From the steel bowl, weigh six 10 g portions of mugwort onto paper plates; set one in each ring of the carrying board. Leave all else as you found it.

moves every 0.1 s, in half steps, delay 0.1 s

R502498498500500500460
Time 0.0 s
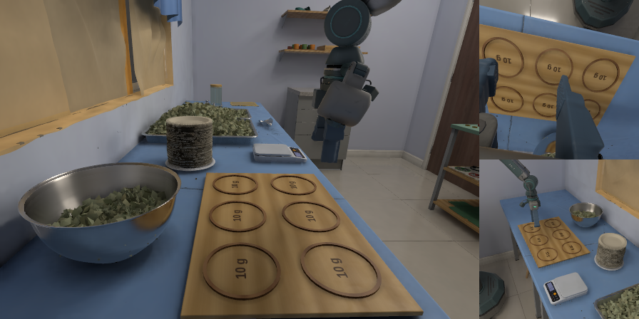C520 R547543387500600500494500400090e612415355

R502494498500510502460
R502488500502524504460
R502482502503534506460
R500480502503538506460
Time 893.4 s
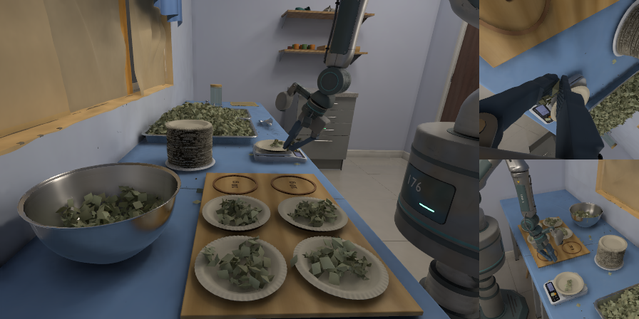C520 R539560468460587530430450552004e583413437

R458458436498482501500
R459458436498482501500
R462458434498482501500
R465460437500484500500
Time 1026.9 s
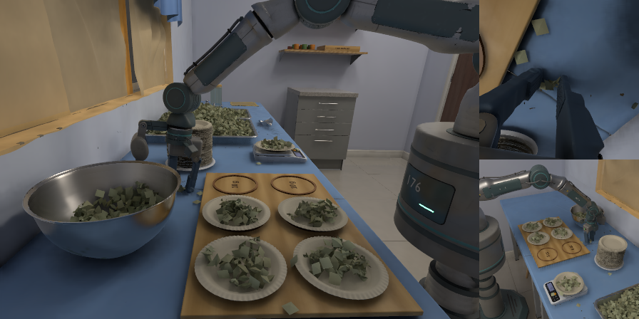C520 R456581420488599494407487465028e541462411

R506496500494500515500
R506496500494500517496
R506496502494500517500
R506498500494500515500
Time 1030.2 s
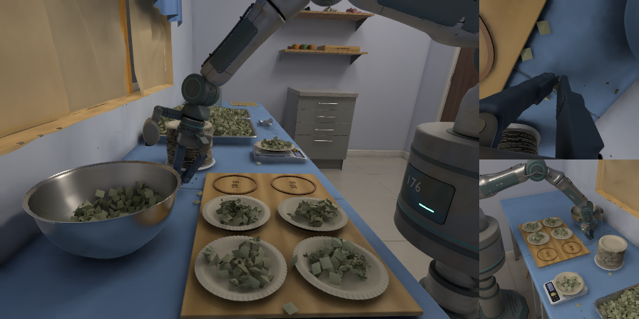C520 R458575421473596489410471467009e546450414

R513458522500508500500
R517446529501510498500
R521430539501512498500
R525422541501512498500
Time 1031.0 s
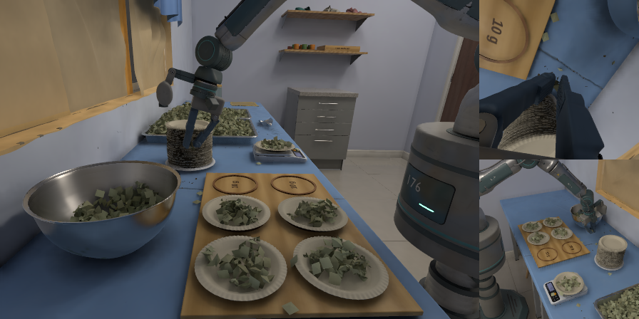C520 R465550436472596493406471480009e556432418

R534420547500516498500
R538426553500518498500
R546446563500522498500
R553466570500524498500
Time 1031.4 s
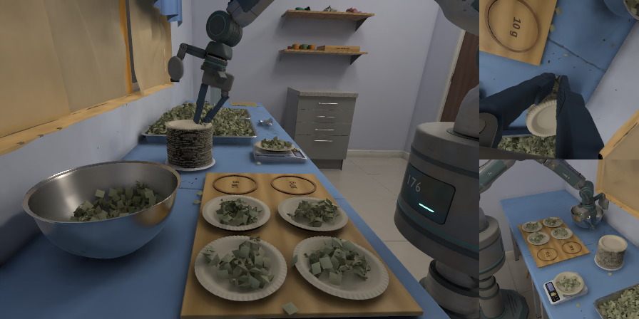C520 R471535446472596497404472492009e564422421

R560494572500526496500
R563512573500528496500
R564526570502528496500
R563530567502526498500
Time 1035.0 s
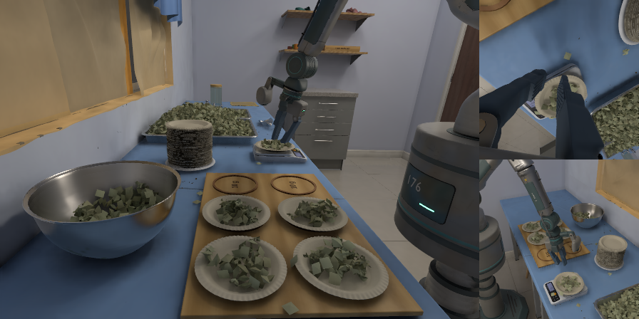C520 R533557482477596518426471561024e584414441

R503496469501496504500
R506496472500496503500
R502494470500496503500
R503494472502496503500
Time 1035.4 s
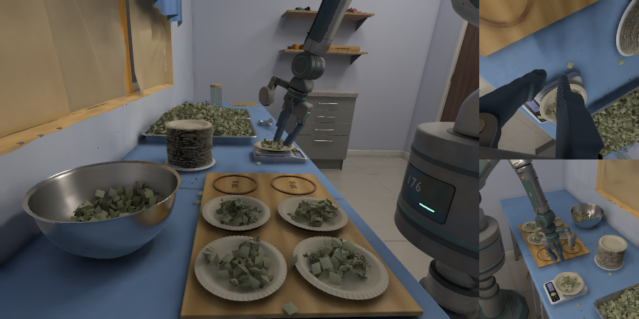C520 R534557475475595519425468558024e584411437

R503494480
hold
R503498498498498501500
hold
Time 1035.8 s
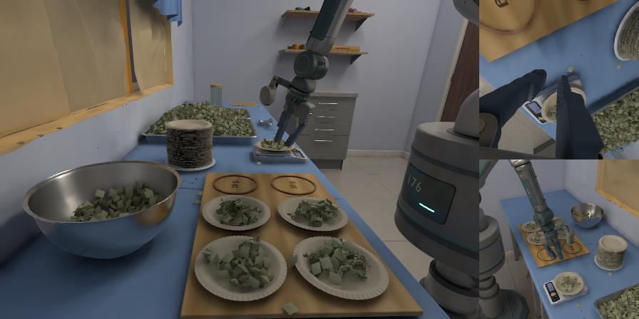C520 R534556472474594520424467556024e584410435

R503498498
hold
hold
hold
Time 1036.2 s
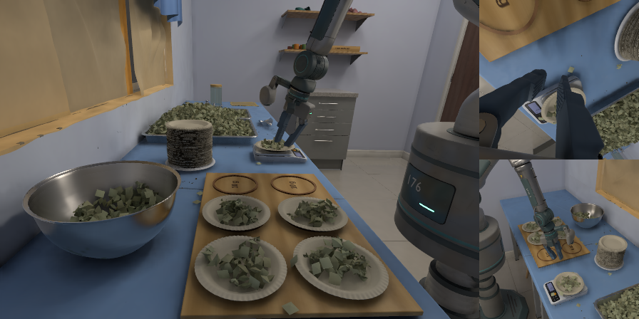C520 R534556472474595519424468556024e584410435

hold
R480484493499484498500
R457472490498468497500
R444464486498460497500
R445464486498460497500
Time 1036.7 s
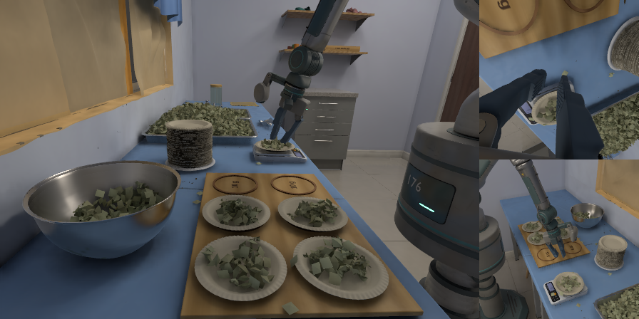C520 R528553471473595515416469545024e584409434

R443466484498460496500
R444468485498458496500
R443474482499458496500
R445478481499460498500
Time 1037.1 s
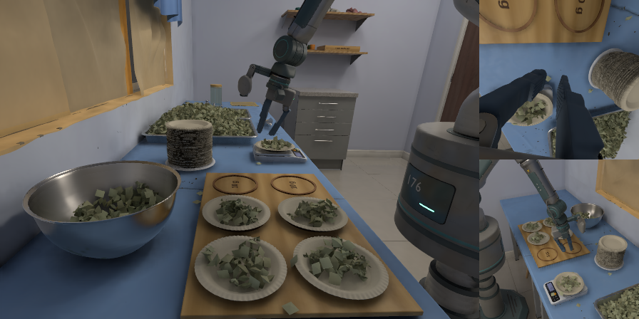C520 R517547468473596506406473520024e583410432

R445484478500460498500
R445486478498460498503
R445488476498460496500
R445492476500460496500
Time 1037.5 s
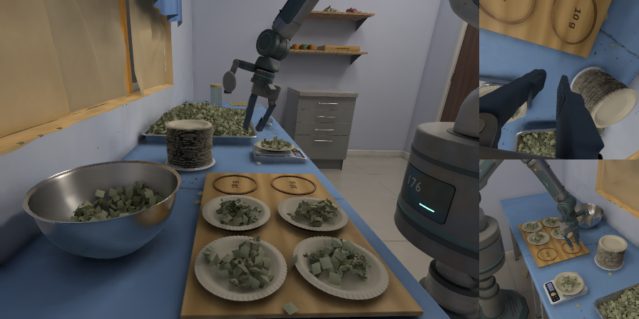C520 R505545464475597498403475494027e578413431

R444496473500458498500
R446498473500458498500
R448498471500460498500
R447496470501460496500
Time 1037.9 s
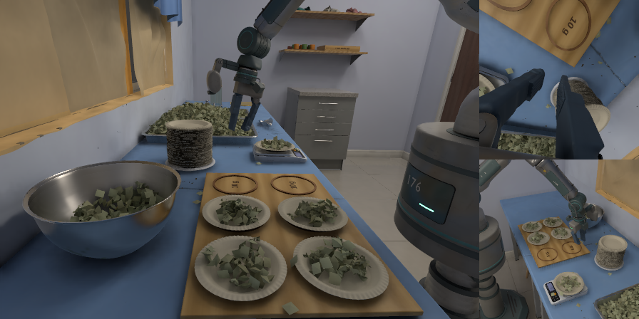C520 R494544459480598492409478466027e572418431

R448498468502460496500
R446498469501460498500
R447498467501460498500
R446498466503460499500
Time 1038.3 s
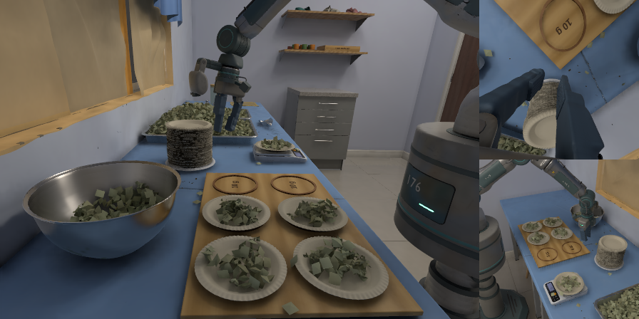C520 R483545453485598488421481442027e565425429

R447498464504460498500
R449498461503460497503
R449496461503460497500
R450498461503460500500
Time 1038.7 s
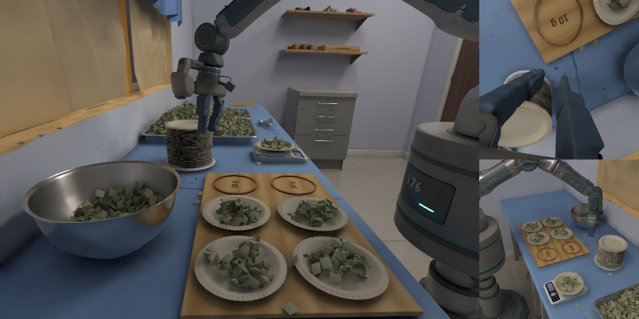C520 R472545446491599487440484421028e557434426

R448504458503460500500
R451512458502460499500
R450530456504460498500
R456550458504462500500
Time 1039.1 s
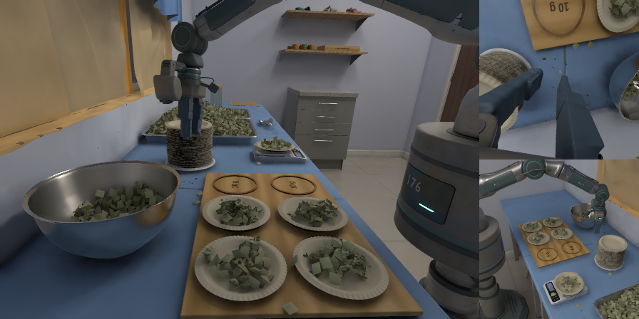C520 R461546438496599487464487408030e550445422

R467576465503470501500
R479592477502480501500
R487604487500488502500
R492598489500492502500
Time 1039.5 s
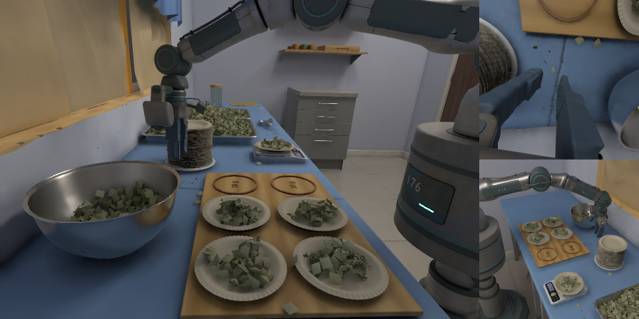C520 R455562432499599489483489402030e543462419

R499564494
hold
hold
R504496497
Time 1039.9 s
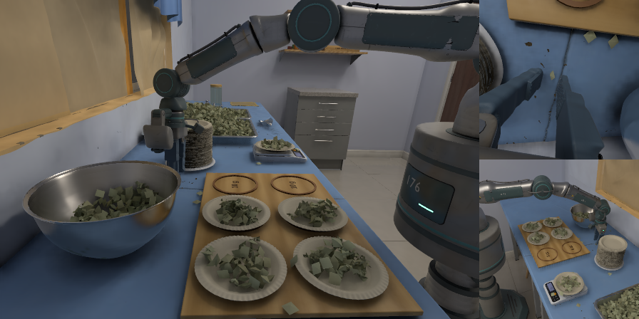C520 R454574431499599489485489402030e541474418

hold
hold
hold
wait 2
R503516495
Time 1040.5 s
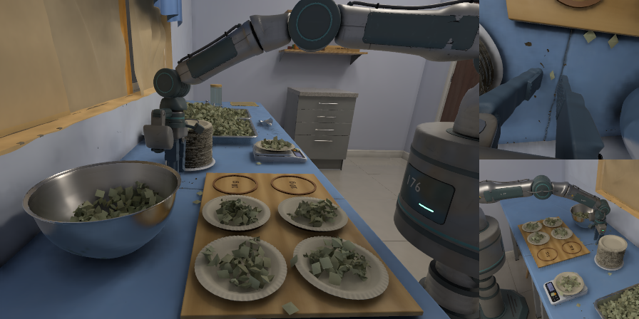C520 R454574431499599489485489402030e541474418

R505534493
R505538493
R504520497500500500488
R504508501498500500500
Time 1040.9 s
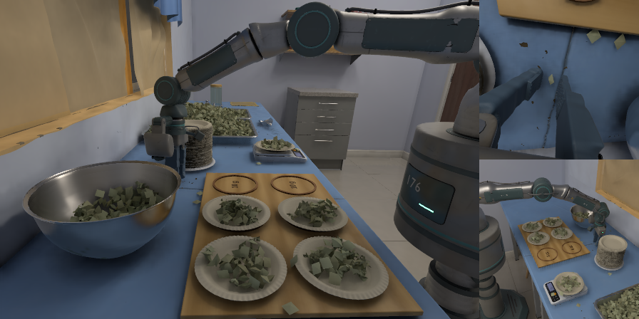C520 R454579430499599489485489402030e541478418

R505500505494500501480
R505496507494500503500
R505496507494500503500
R505496503496500501500
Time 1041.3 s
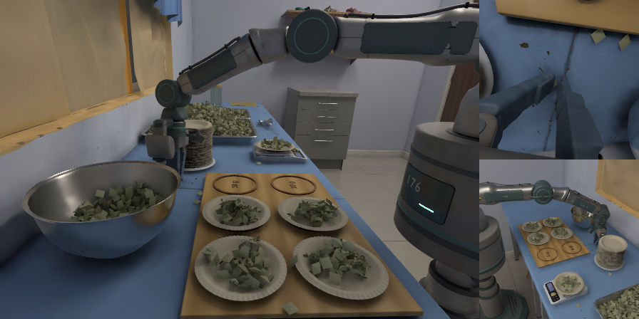C520 R454581432498599486485486402009e541480420

R504496501496500501500
R504498499
R504496499498500500503
R504496497500500500503
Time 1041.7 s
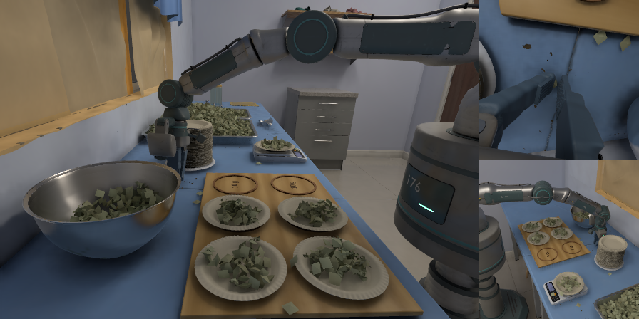C520 R454581432498599483485483403009e541480421

R504496497500500500503
R504490497500500500495
R504484499
R504476497
